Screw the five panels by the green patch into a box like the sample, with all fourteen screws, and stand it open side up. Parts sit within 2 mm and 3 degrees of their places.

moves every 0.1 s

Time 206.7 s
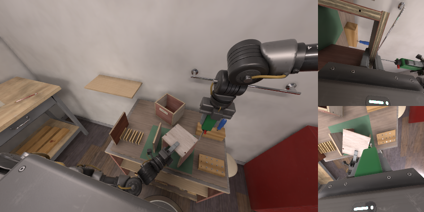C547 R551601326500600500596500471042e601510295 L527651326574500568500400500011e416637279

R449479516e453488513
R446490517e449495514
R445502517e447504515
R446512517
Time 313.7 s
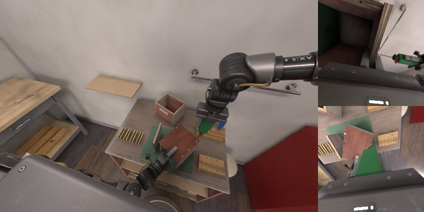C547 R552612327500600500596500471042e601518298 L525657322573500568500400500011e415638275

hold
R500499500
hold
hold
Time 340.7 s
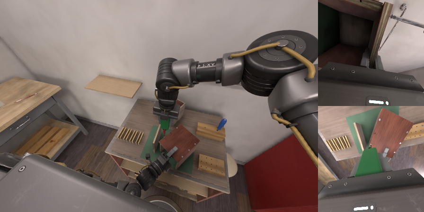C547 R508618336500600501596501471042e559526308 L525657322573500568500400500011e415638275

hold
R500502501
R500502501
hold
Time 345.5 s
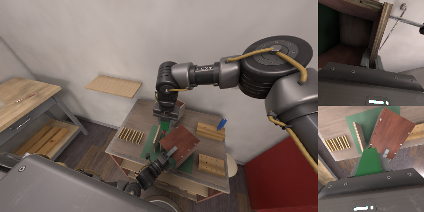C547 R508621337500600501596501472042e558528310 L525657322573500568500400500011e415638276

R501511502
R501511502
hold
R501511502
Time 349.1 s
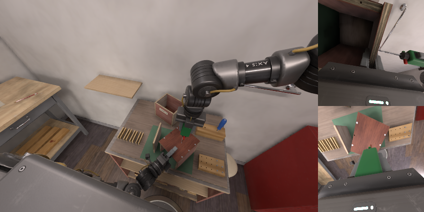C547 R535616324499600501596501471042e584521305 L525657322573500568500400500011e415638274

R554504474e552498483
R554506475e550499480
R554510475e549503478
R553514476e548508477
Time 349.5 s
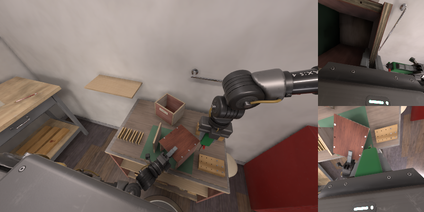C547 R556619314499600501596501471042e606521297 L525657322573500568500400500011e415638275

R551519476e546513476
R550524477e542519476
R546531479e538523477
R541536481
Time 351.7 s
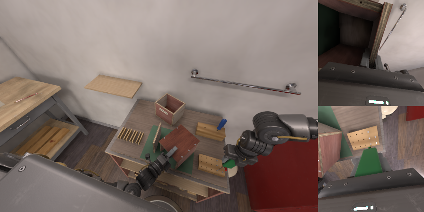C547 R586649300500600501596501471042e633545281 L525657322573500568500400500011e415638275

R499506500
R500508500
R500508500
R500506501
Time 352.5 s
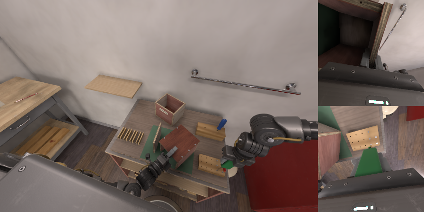C547 R586652300500600501596500471042e633548282 L525657322573500568500400500011e415638275

R500489500
R499476501e500478499
R495461503
R491452506
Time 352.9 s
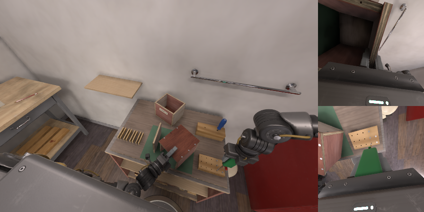C547 R585644300499600501596501471042e632541281 L524657322573500568500400500011e415638275

R484448511
R477449516
R470454521e472462515
R465459524e466467518
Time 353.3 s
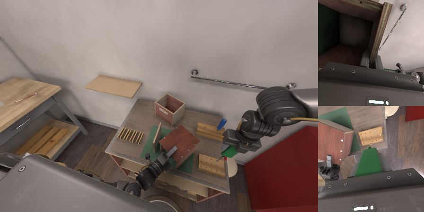C547 R576624306500600501596500471042e626525284 L525657322573500568500400500011e415638275

R460466528e461474521
R456473530e459481522
R454480532e454487524
R453485532e453491523
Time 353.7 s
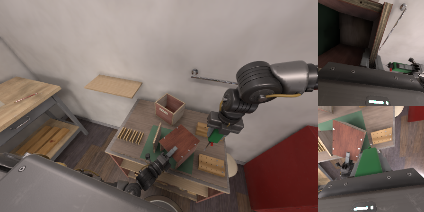C547 R559612318500600501596500471042e609517293 L525657322573500568500400500011e415638275

R451489534e451496523
R450493534e449500521
R450498534e447505520
R451501533e445506517
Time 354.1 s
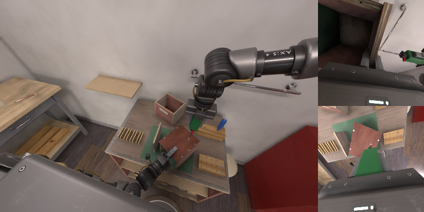C547 R539609331500600500596500471042e588516302 L525657322573500568500400500011e415638275

R452504533e445508514
R456505531
R466505524
R478504516
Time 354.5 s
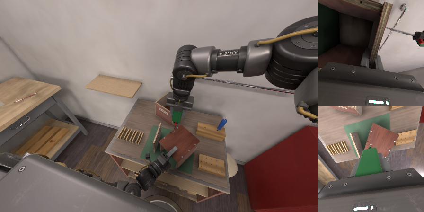C547 R521611343500600500596500471042e567520307 L525657322573500568500400500011e415638274

R490502508
hold
hold
hold
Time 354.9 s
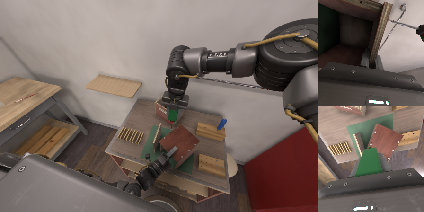C547 R518612345500600501596501471042e564521307 L525657322573500568500400500011e415638275

hold
R501501501
R502504501
R502507500
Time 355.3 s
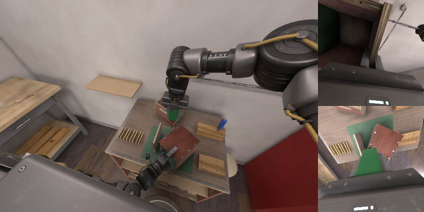C547 R518613345500600501596501471042e564522307 L525657322573500568500400500011e415638275

R502509500
R502510500
R502511500
R501509500
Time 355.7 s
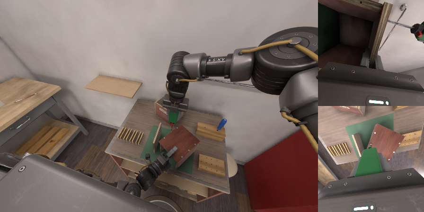C547 R519617345500600501596501471042e564525308 L525657322573500568500400500011e415638275

R500506501
hold
R500503501
hold
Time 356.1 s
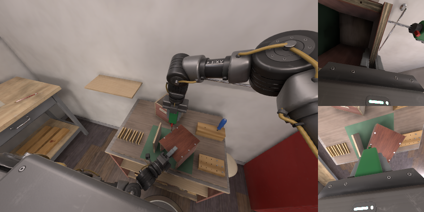C547 R519618345500600501596500471042e564526309 L525657322573500568500400500011e415638275

hold
hold
R501504501
hold
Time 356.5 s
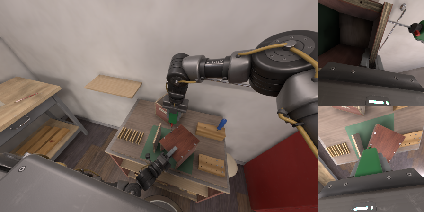C547 R519618346500600501596500471042e564526309 L525657322573500568500400500011e415638275

hold
R500505500
hold
R500506501
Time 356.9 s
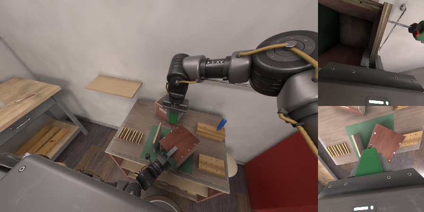C547 R519618346500600501596501471042e564526309 L525657322573500568500400500011e415638275

hold
hold
hold
R501506501
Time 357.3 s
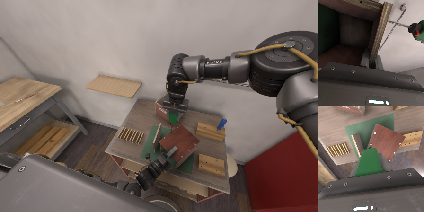C547 R519619346500600501596500471042e564526309 L525657322573500568500400500011e415638275

R501507501 L501501502
R501508501
R500509501
R501510501
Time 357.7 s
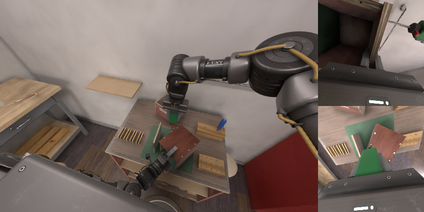C547 R519619346500600501596500471042e564526309 L525657322573500568500400500011e415638275

R501510501
R501510501
hold
R500510502
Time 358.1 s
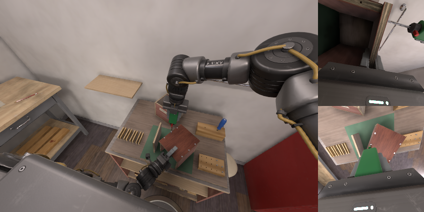C547 R519619346500600501596501472042e564527309 L525657322573500568500400500011e415638275

R500510502
R501510501
R501510501
hold
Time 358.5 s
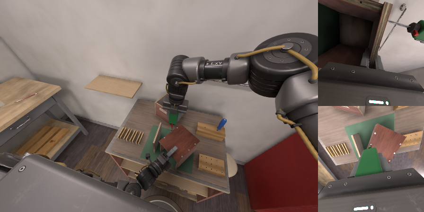C547 R519620346500600501596500472042e564527309 L525657322573500568500400500011e415638275

R501510502
hold
R500510501
R500510501
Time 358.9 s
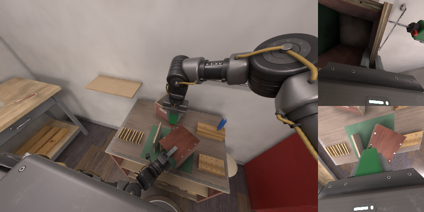C547 R519620346500600501596500472042e564527309 L525657322573500568500400500011e415638275

R501510501
R501510502
R501510502
hold
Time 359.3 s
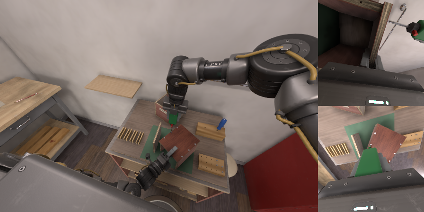C547 R519620346500600501596500472042e564527310 L525657322573500568500400500011e415638275

R501510501
R501510501
hold
R501511502
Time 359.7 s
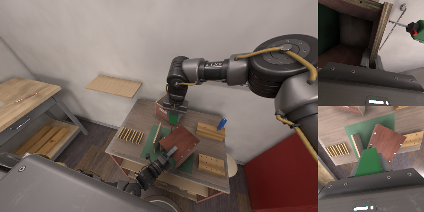C547 R519621346500600501596501472042e564528310 L525657322573500568500400500011e415638275

hold
hold
hold
R501511501
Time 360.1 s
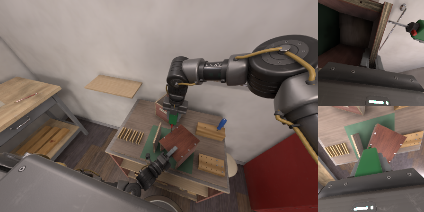C547 R519621346500600501596500472042e564528310 L525657322573500568500400500011e415638275

hold
hold
R501511502
hold
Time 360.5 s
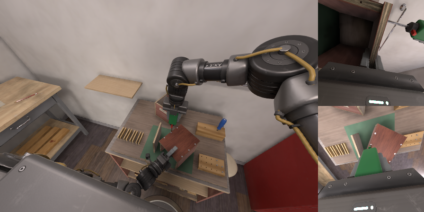C547 R519621346500600501596501472042e564528310 L525657322573500568500400500011e415638275

hold
R501511501
hold
R501511502
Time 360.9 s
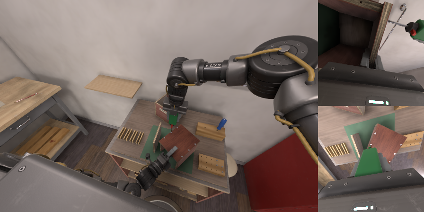C547 R519621346500600501596501472042e564528310 L525657322573500568500400500011e415638276

R501511502
R501512502
hold
hold
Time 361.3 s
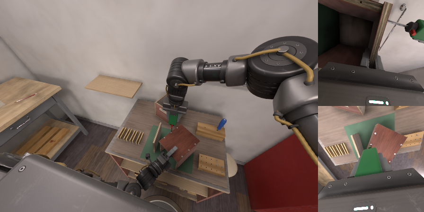C547 R519622346500600501596500472042e563528310 L525657323573500568500400500011e415638276

hold
R501512501
hold
hold
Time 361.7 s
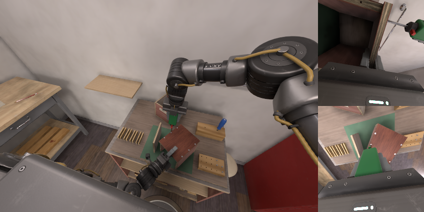C547 R519622346500600501596500472042e564528310 L525657323573500568500400500011e415638276

R501512502
hold
R501512502
hold
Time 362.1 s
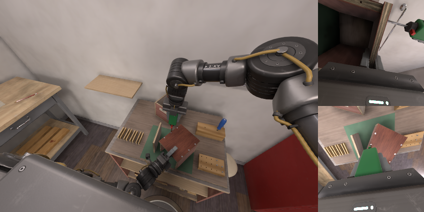C547 R519622346500600501596500473042e563529310 L525657323573500568500400500011e415638276

R501512502
hold
R501512501
hold
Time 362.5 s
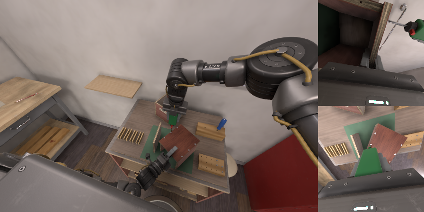C547 R519622346500600501596500473042e563529310 L525657323573500568500400500011e415638276

hold
R501512502
hold
hold
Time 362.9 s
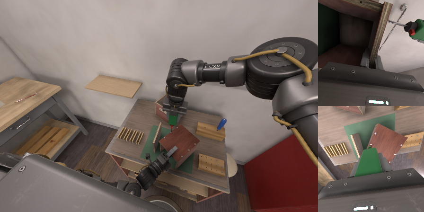C547 R519622346500600501596500473042e563529310 L525657323573500568500400500011e415638276

hold
hold
R501508501
R501502500 L501501501
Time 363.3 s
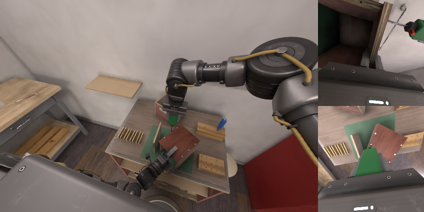C547 R519622346500600501596500473042e563529310 L525657322573500568500400500011e415638276

R505493499
R510483496 L500501500
R524476489
R536475484e538477491
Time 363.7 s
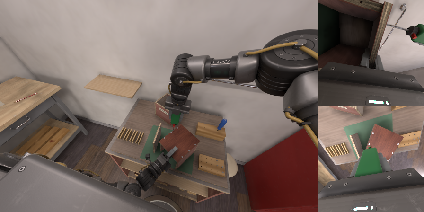C547 R523617343500600501596501471042e569524308 L525657321573500568500400500011e415638274

R546479480e549477487
R551482478e552480484
R553485477e553484481
R554487477e552487478
